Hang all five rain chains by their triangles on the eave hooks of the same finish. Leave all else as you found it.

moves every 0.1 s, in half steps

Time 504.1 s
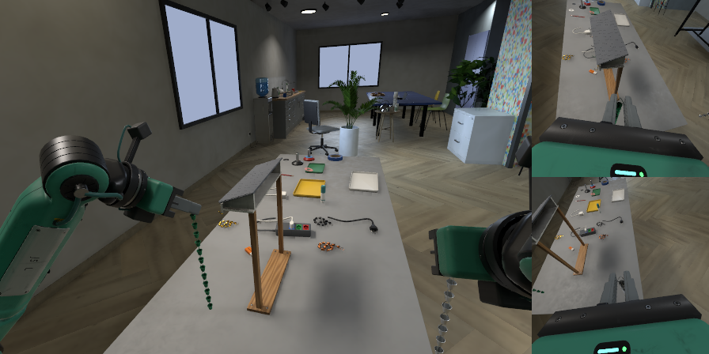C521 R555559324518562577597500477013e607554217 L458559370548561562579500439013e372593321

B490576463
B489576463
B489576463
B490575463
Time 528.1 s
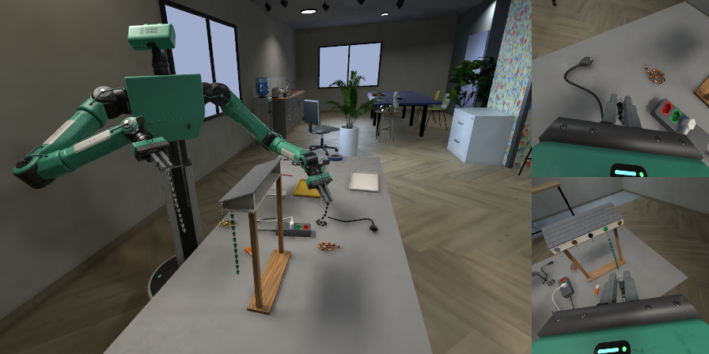C521 R417567461567549444436500423013e291569477 L561633523533571437411500454013e500590639

R599524539491478489500 L490396510
R596524540492480487500 L491396506502500501500
R596524540492480487500 L491396506502500501500
R598524541494480488500 L485398507502500501500
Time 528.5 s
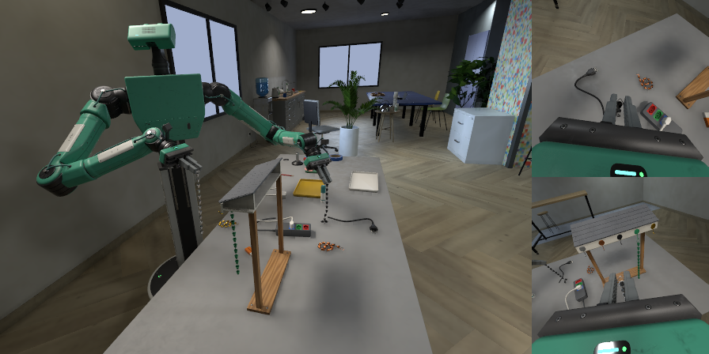C521 R439573470579540452448500414013e307578478 L560611524533572439412500453013e505582644

R596522540494478488500e569530513 L478400507502500501500
R596522537494480488500 L465404508502500501500
R592520532495482487500 L453410509502498501500
R585516525495484489500 L440420512503498502500
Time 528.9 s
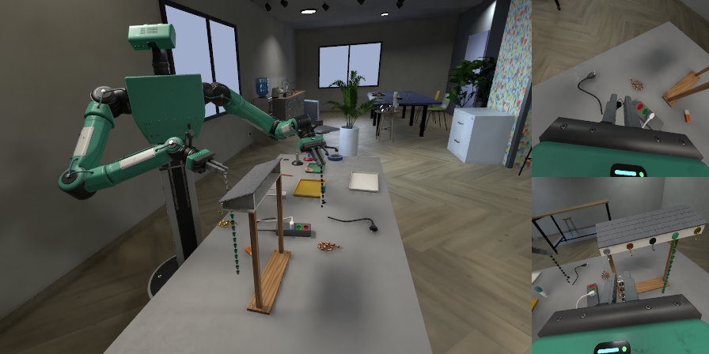C521 R460578477588531463461500408013e322584481 L552591526533573440412500452013e510576646

R579512513497488493500 L432428514
R565504501498492496500 L435442513
R551500494499496497500e548498504 L440454512502500501500
R533500491 L455468508
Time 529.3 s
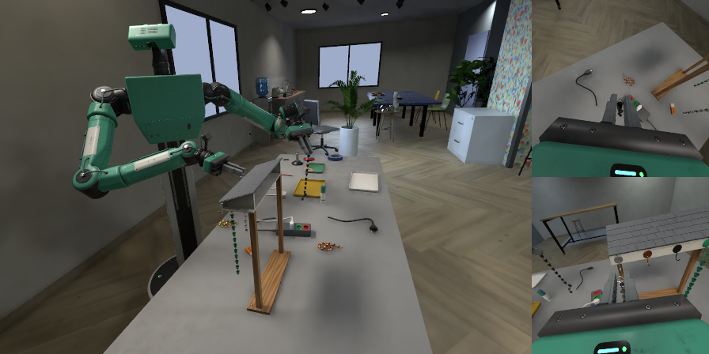C521 R473580477590528467466500406013e334584482 L541581529532574441412500452013e511573648

R517498492 L471480504
R507496497 L483490503
hold
hold
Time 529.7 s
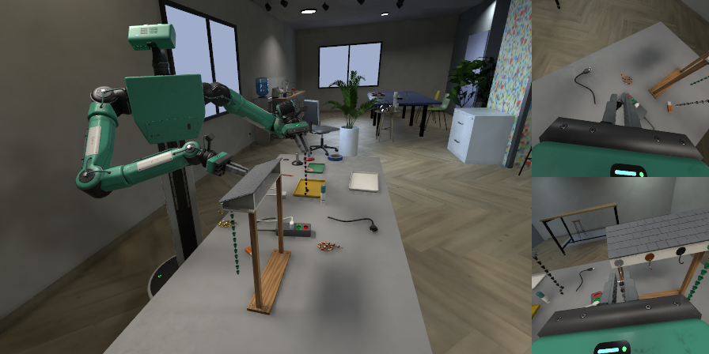C521 R476580476590528467466500406013e337583482 L537578529532574441412500452013e512572648

hold
R496498499
hold
hold
